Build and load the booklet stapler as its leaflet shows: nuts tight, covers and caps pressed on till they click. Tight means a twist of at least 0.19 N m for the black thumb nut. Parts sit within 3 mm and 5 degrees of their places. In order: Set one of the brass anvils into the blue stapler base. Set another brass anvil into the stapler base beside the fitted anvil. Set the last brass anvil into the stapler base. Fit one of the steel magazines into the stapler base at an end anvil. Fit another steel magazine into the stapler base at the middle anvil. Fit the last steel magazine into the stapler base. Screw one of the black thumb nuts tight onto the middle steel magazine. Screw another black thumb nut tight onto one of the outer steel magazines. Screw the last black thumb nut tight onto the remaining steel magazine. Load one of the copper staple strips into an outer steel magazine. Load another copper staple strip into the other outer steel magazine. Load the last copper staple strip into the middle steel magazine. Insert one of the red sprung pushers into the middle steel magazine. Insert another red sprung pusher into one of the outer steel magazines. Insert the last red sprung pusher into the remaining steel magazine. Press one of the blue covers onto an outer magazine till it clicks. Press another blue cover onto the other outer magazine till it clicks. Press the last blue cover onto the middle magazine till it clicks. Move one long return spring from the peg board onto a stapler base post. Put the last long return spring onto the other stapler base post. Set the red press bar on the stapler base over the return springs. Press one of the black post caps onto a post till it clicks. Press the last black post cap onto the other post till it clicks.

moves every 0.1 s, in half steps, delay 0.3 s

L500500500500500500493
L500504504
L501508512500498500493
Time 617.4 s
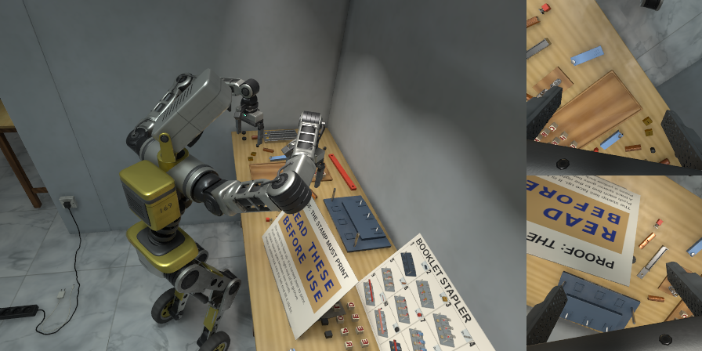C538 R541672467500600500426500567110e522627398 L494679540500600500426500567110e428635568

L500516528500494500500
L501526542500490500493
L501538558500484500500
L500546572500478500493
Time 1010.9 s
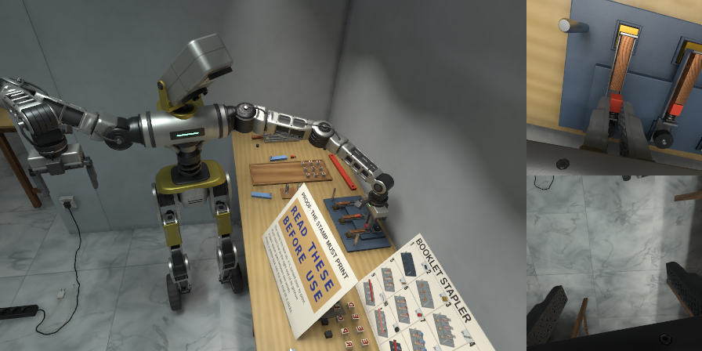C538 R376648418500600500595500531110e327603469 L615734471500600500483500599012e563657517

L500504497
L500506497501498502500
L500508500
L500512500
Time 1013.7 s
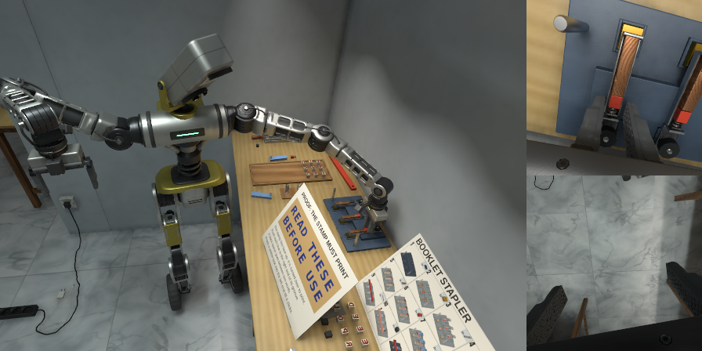C538 R376648418500600500595500531110e327603469 L615737471500600500483500598022e562660514

L470424513
L461422518
L458430518
L460444517
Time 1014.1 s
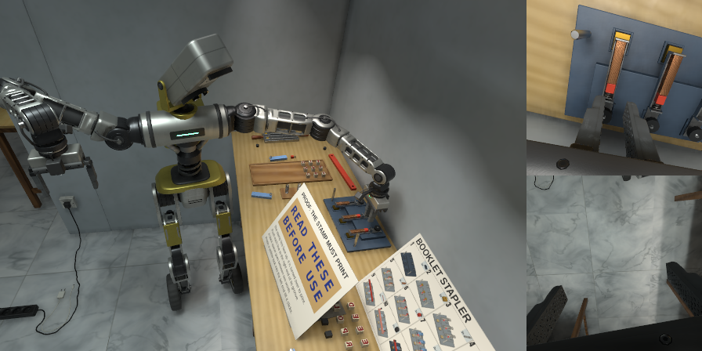C538 R376648418500600500595500531110e327603469 L612721472500600500482500598022e564653523

L471462512
L482478509
L491490502
hold
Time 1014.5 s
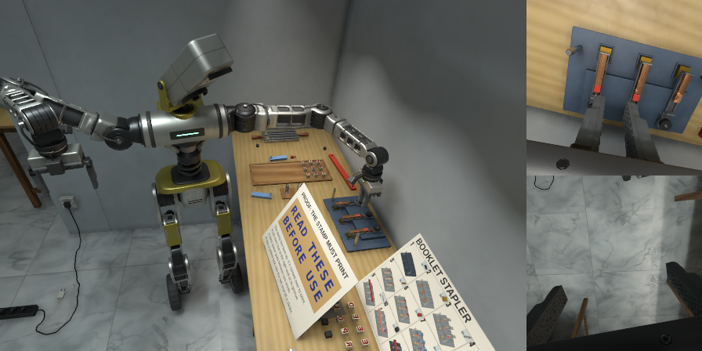C538 R376648418500600500595500531110e327603469 L603707476501600500482500598022e563648535

L500500500
hold
B500500501
B500500507
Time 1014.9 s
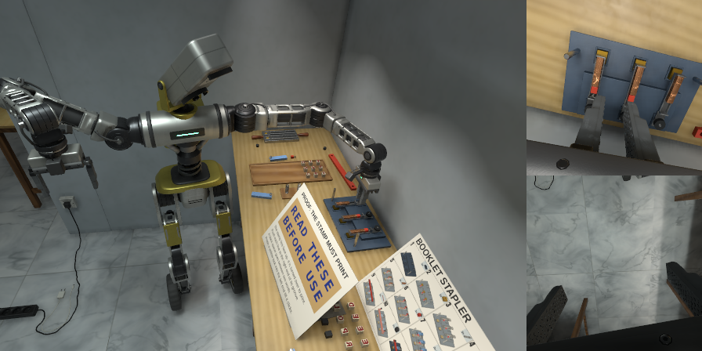C538 R376648418500600500595500531110e327603469 L602705477500600500482500598022e563647537

B500500517
B500500530
R503500500 L501502502 B500500542
L502500503 B500500552
B500500560
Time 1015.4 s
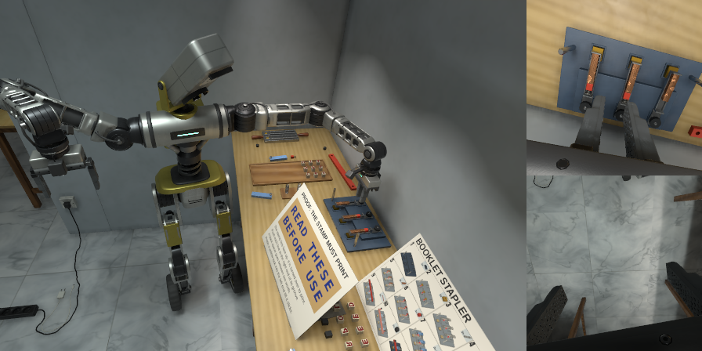C538 R379648417500600500594500533110e328603467 L602705481500600500480500598022e563647541

L499500503 B500500567
R502500499 B500500572
B500500574
B500500575
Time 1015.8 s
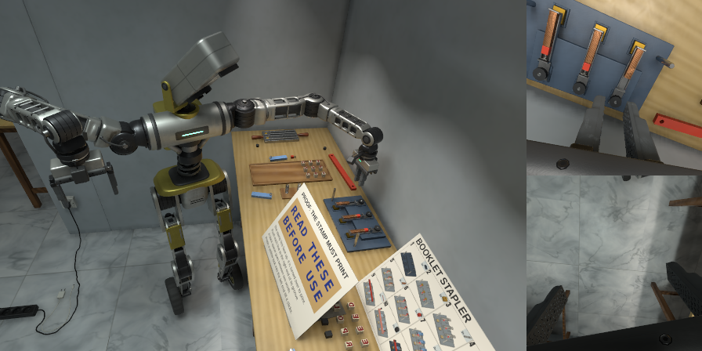C538 R396648410500600500588500547110e337603451 L607705508500600500465500594022e558647560

L500500500 B500500574
B500500570
B500500564
L500500498 B500500556
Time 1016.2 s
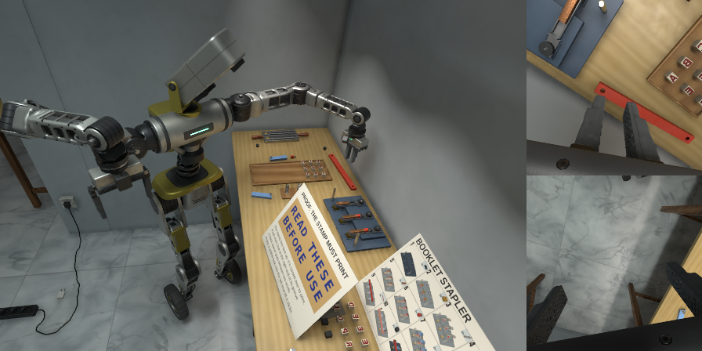C538 R422648404500600500575500566110e356603431 L605705547500600500445500583022e545647588

B500500547
R498500500 B500500536
L500500498 B500500525
R498500498 B500500513
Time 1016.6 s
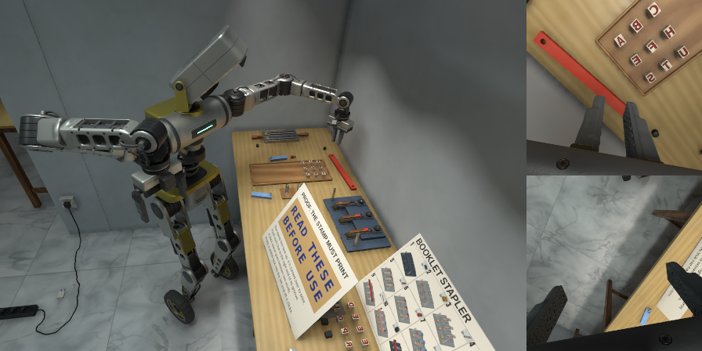C538 R445648404500600500560500580110e375603418 L596705581500600500429500571022e529647609

R498500498 L502500496
hold
hold
hold
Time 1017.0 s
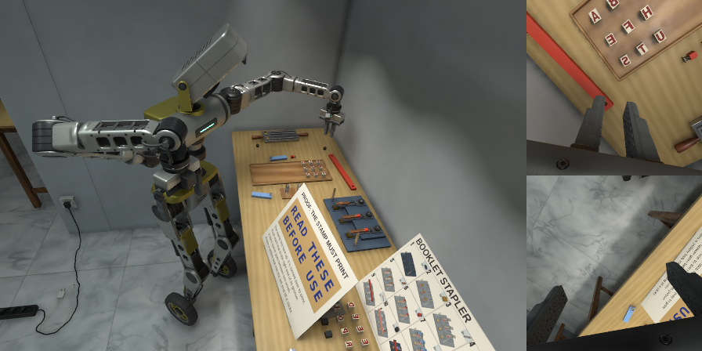C538 R454648405500600500554500584110e383603413 L590705594500600500424500565022e522647616

L500500500
R500504500 L500504500
R500516500e500516500 L500516500e500516500
R500532500e500534500 L500534500e500534500
R500546500e500544500 L500546500e500542500
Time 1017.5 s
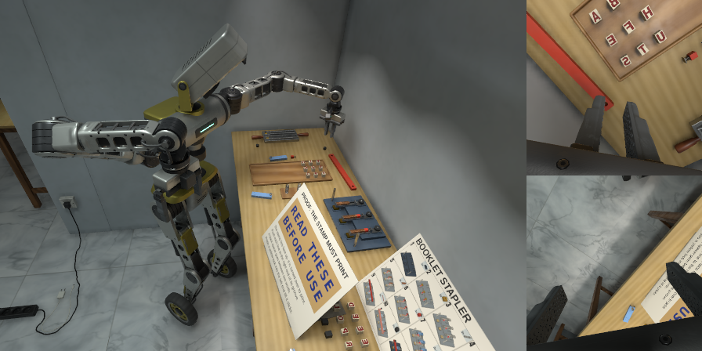C538 R454648405500600500554500584110e383603413 L590705593500600500424500565022e522647616

R500554500e500546498 L500552500e500544500
R500550500e500544498 L500548500e500544500
R500540500e500540500 L500540500e500540500
R500536500e500538500 L500536500e500538500
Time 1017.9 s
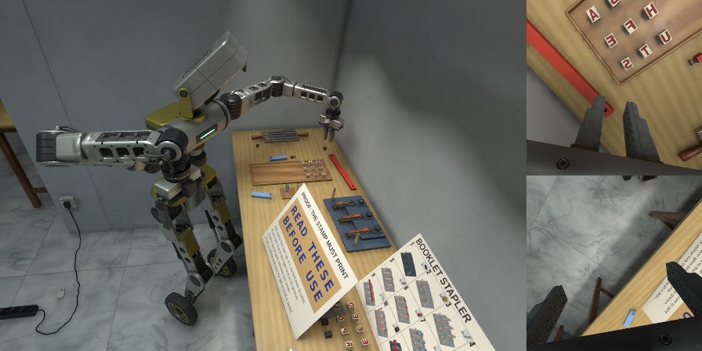C538 R454656405500600500554500584110e383610413 L590714594500600500424500565022e522653616

R500536500e500538500 L500538500e500538500
R500538500e500538500 L500538500e500538500
R500532500e502536502 L500532500e500538500
R500518500e502526504 L500520500e500530500
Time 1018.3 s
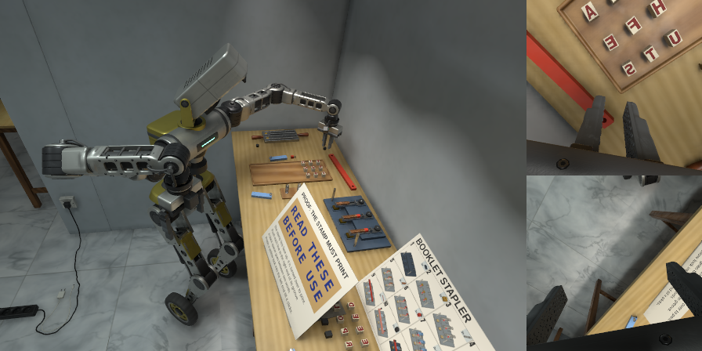C538 R454666405500600500554500584110e383619413 L590723593500600500424500565022e522662616

hold
hold
hold
hold
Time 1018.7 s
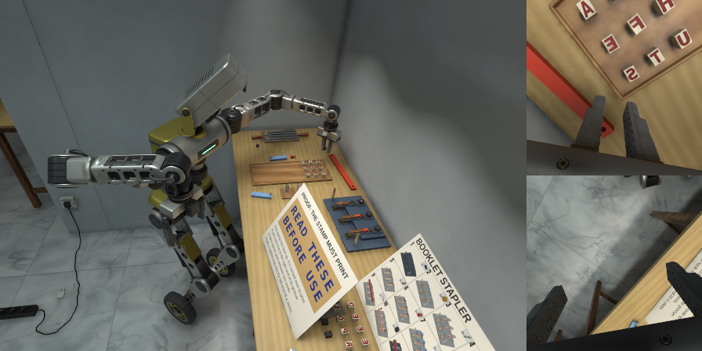C538 R454671405500600500554500584110e383626413 L590729593500600500424500565022e522670616

hold
L492500502500502500515
L482500506500504500500
L468500511500510500500
L454500515500518500500
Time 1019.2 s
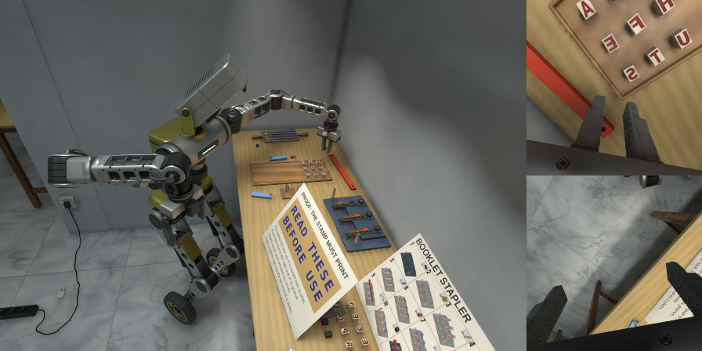C538 R454671405500600500554500584110e383626413 L590728594500600500424500565022e522670616

L438500519500526500500
L427502524500534500500
L417504528498542500500
L413508528498546502500
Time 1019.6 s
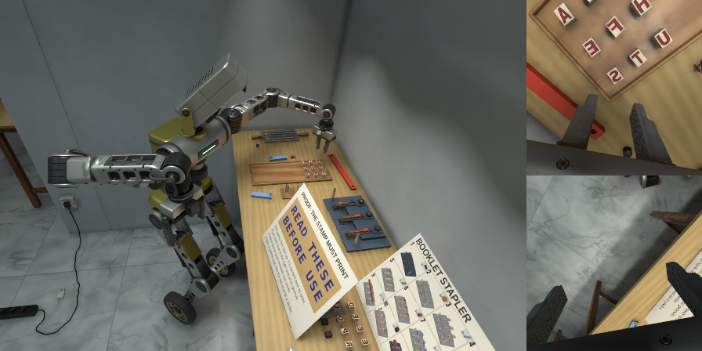C538 R454671405500600500554500584110e383626413 L584728596500600500429500571037e516669621

L419510524500542502500
L429514522500534500500
L444518519500526500500
L456520515500518502500e460500509
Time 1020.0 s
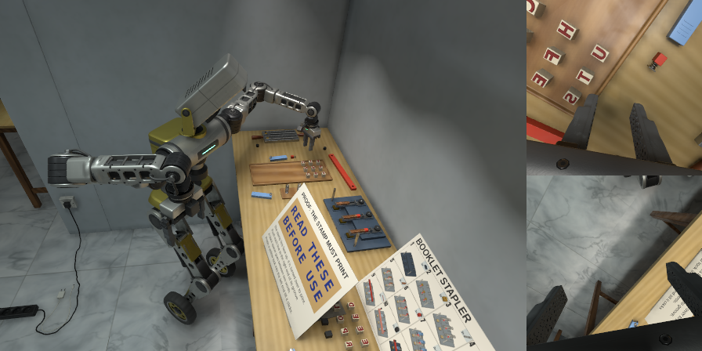C538 R454671405500600500554500584110e383626413 L566729602500600500454500589037e500666629

L474520507
L490518504500502500500
L496510502500502500500
hold
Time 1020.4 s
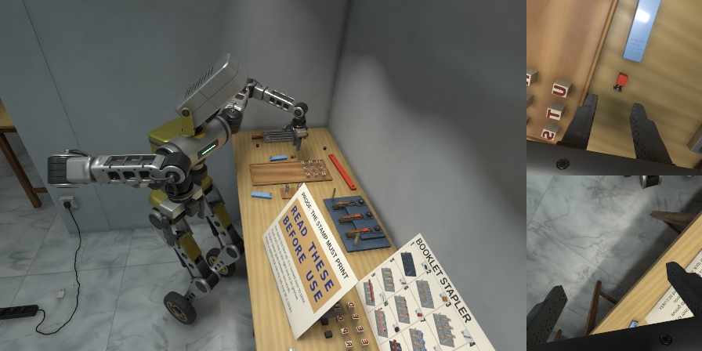C538 R454671405500600500554500584110e383626413 L553733606500600500474500596037e487664632

hold
hold
L502508500500500500493
L500516502500504500500
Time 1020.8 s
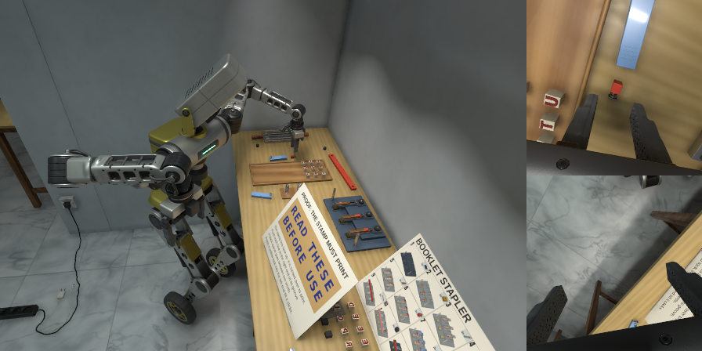C538 R454671405500600500554500584110e383626413 L551735606500600500475500597037e486664633

L500528502500510500500
L500538502500516500496
L500540500500514500500
L500534500500508500500
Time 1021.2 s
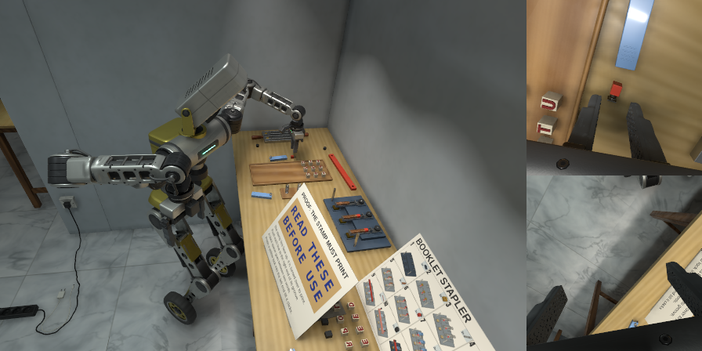C538 R454671405500600500554500584110e383626413 L551738606500600500477500597030e487664633

L500526500500504500500
L500518500
L500508500
L500502500
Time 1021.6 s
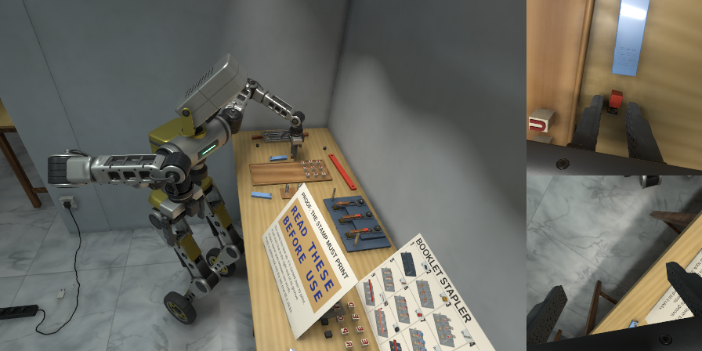C538 R454671405500600500554500584110e383626413 L551746606500600500486500599026e489664632

hold
hold
L500500500500500500493
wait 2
L500500500500500500493
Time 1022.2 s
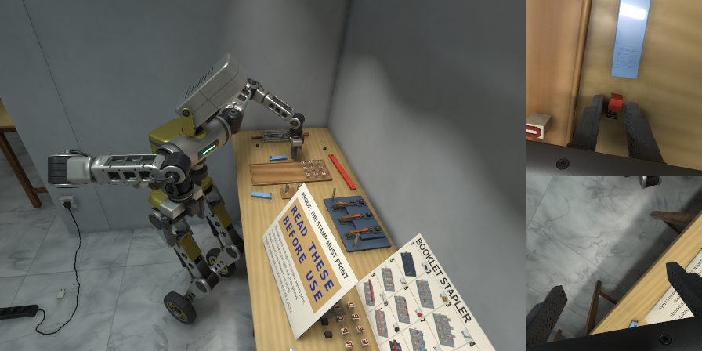C538 R454671405500600500554500584110e383627413 L551748606500600500486500599026e490664632

hold
L500500500500500500496
hold
L500500500500500500496
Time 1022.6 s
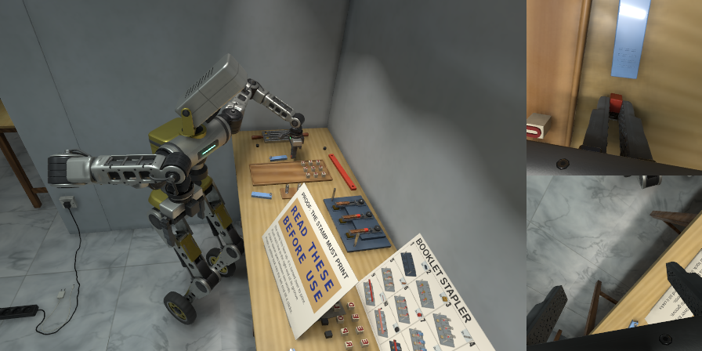C538 R454671405500600500554500584110e383627413 L551748606500600500486500599012e490664632

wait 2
L500490500
L500480500
L502466496
L504456492
L508454486
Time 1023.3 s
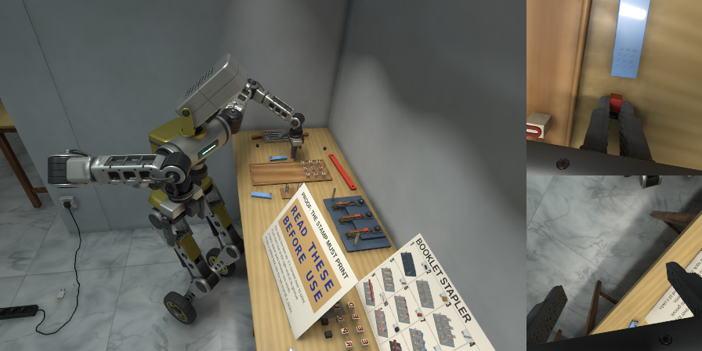C538 R454671405500600500554500584110e383626413 L551747606500600500486500599012e490664632

L515458476
L523462463e522512496
L527466455
L531474447
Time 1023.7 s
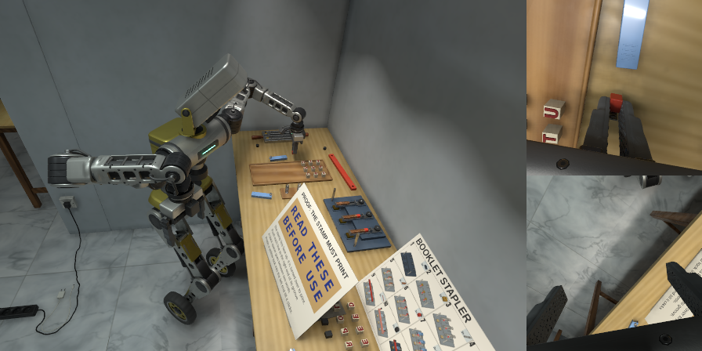C538 R454671405500600500554500584110e383626413 L552738605500600500486500599012e489663632

L535482441
L539486435
L544488427500498500500
L548494419
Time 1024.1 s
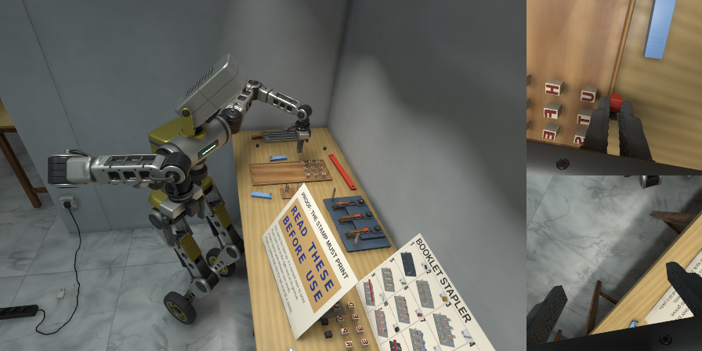C538 R454671405500600500554500584110e383627413 L558731595500600500486500599012e496665630

L554498411
L558500405
L558500399500498498500
L560500397e580510422
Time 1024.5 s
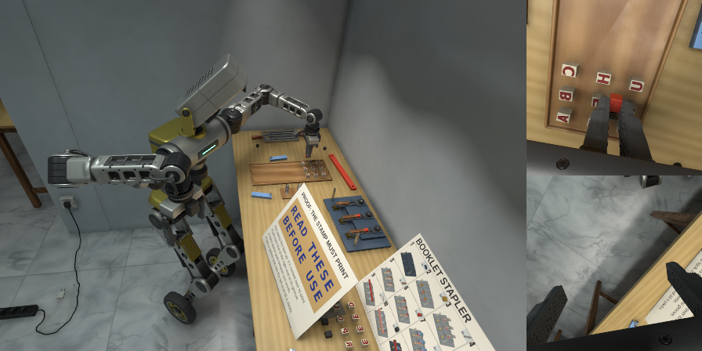C538 R454671405500600500554500584110e383627413 L567728579499600500485500599012e511668624

L560500397
L562498397
L560500397498498500500
L560502397
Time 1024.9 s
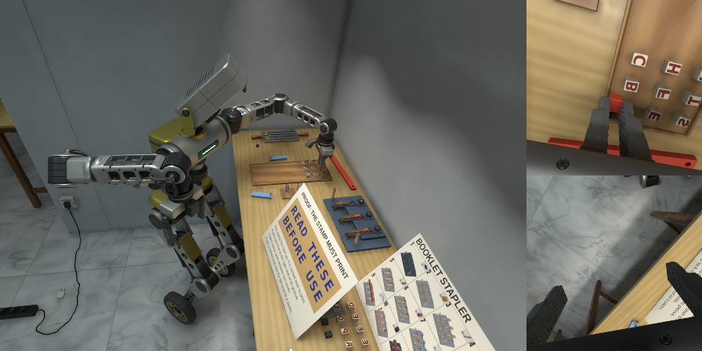C538 R454671405500600500554500584110e383626413 L580728557499600500484499599012e530672608

L560504399
L558508403500500498500
L554512413
L546516429
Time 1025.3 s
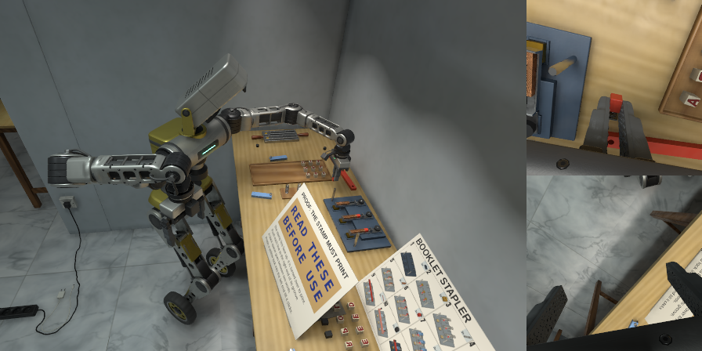C538 R454671405500600500554500584110e383626413 L594728534499600500483500599012e543674585

L535520445
L523520467
L510518486
L504512498
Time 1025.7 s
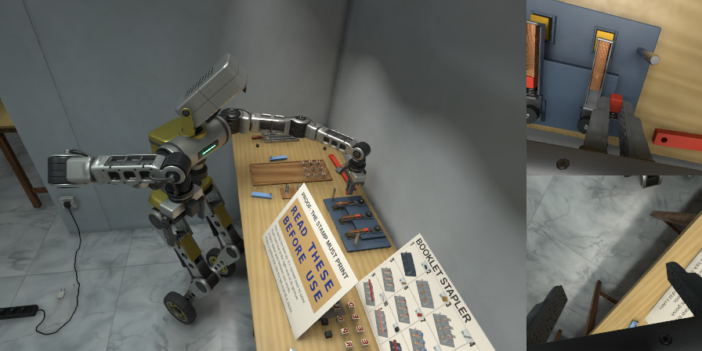C538 R454671405500600500554500584110e383626413 L605731515499600500483500599012e548675558

R500500500
hold
hold
L502502502
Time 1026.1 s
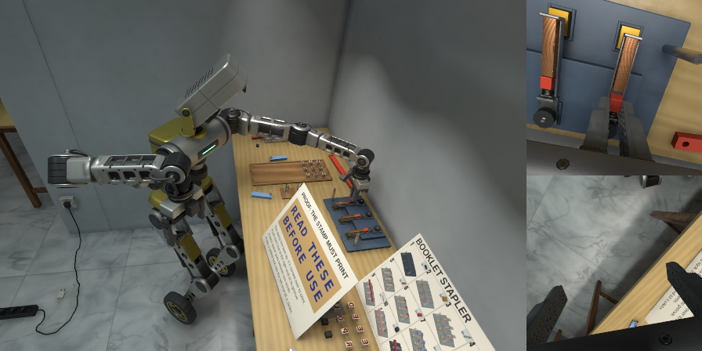C538 R454671405500600500554500584110e383626413 L608734510499600500483500599012e547676548

L502504502500502500500
L500506502
L500508502
L500510500
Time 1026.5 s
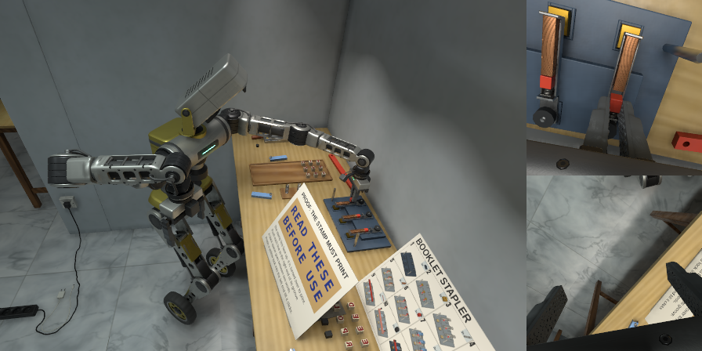C538 R454671405500600500554500584110e383627413 L608734510500600500483500599012e547676547

L500512498
L500508500
hold
hold
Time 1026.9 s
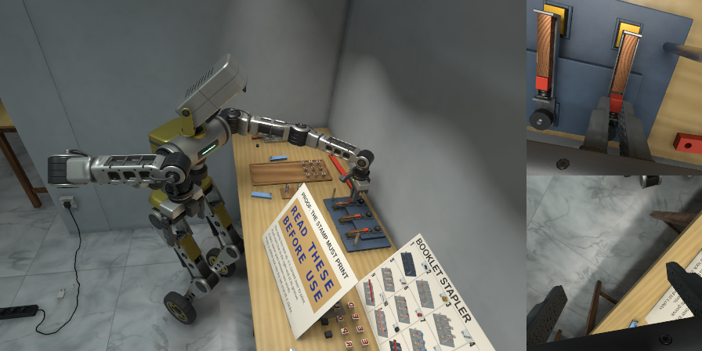C538 R454671405500600500554500584110e383627413 L608736511500600500484500599012e547677547

hold
L500508500
L500516500
L500516500
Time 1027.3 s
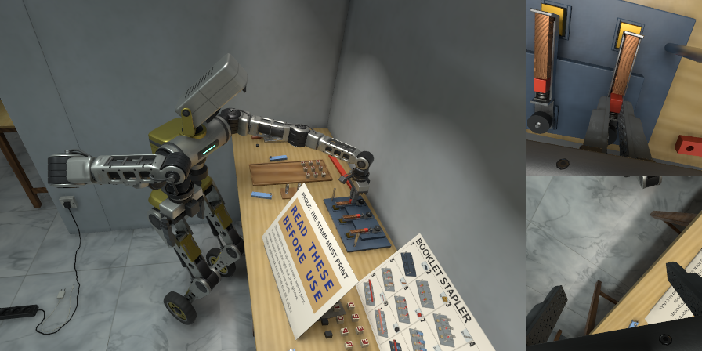C538 R454671405500600500554500584110e383627413 L608737511500600500484500599012e546678547

L500510500
hold
hold
L500502500500500500510
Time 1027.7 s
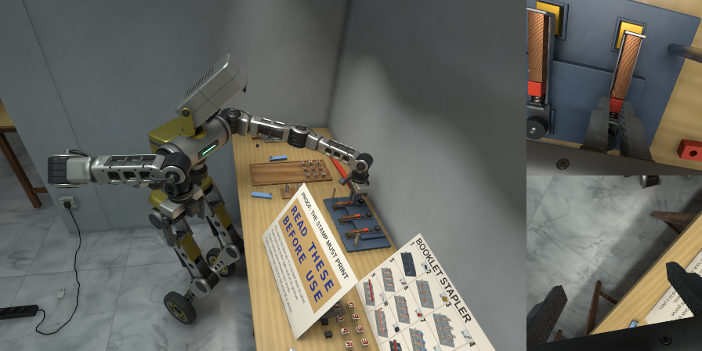C538 R454671405500600500554500584110e383627413 L608740511500600500484500599012e546679546

hold
hold
hold
hold
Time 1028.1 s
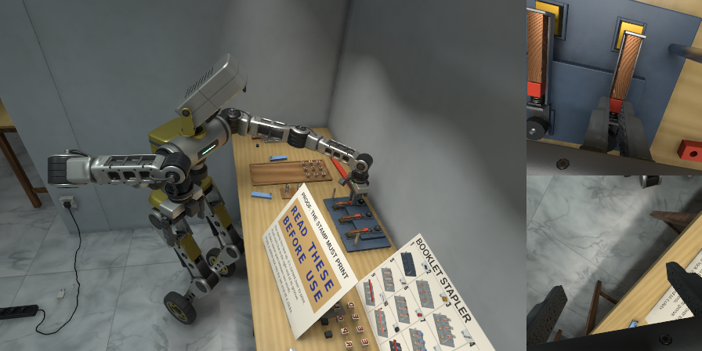C538 R454671405500600500554500584110e383627413 L608740511500600500484500599022e546679546

hold
L500490500
L500478500
L500464502
L498454502500500500513
L492452508e507472528
